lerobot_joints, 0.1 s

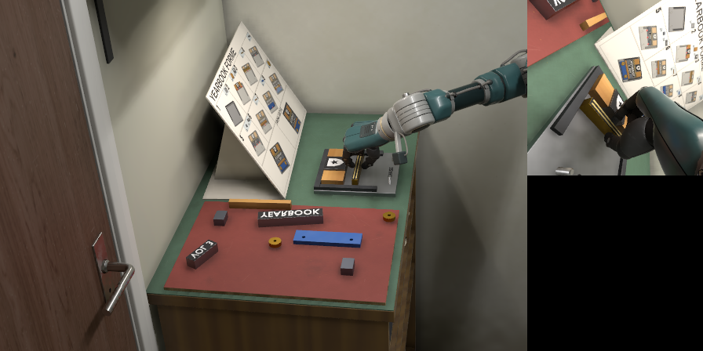R joints -12 59 -7 122 8 -70 38, 448 -392 35, 7 -43 -90, 99 -11 13, 5, tips 15 33 123, 16 62 125, 7 45 63, -10 43 56, -22 42 51. Torso joints 738. Base. Camera 476 1348 1096, 9 -85 -52, -99 -6 -9
{"j1.pos": -11.8, "j2.pos": 59.1, "j3.pos": -6.5, "j4.pos": 122.3, "j5.pos": 7.7, "j6.pos": -69.9, "j7.pos": 38.0, "grip.pos": 6, "thumb_x.pos": 14.9, "thumb_y.pos": 32.9, "thumb_z.pos": 123.5, "index_x.pos": 15.6, "index_y.pos": 61.6, "index_z.pos": 125.5, "middle_x.pos": 6.8, "middle_y.pos": 45.2, "middle_z.pos": 62.8, "ring_x.pos": -10.3, "ring_y.pos": 42.9, "ring_z.pos": 56.2, "little_x.pos": -22.1, "little_y.pos": 42.0, "little_z.pos": 50.7, "t1.pos": 737.8, "forward.pos": 0.0, "left.pos": 0.0, "turn_left.pos": 0.0}

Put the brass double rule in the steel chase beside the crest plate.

{"j1.pos": -22.1, "j2.pos": 59.5, "j3.pos": 1.7, "j4.pos": 123.2, "j5.pos": 6.4, "j6.pos": -58.4, "j7.pos": 42.4, "grip.pos": 11, "thumb_x.pos": 14.9, "thumb_y.pos": 28.8, "thumb_z.pos": 124.1, "index_x.pos": 15.2, "index_y.pos": 65.4, "index_z.pos": 125.2, "middle_x.pos": 6.8, "middle_y.pos": 44.1, "middle_z.pos": 68.6, "ring_x.pos": -10.3, "ring_y.pos": 40.2, "ring_z.pos": 61.5, "little_x.pos": -21.6, "little_y.pos": 39.8, "little_z.pos": 55.4, "t1.pos": 737.7, "forward.pos": -0.1, "left.pos": 0.0, "turn_left.pos": 0.0}
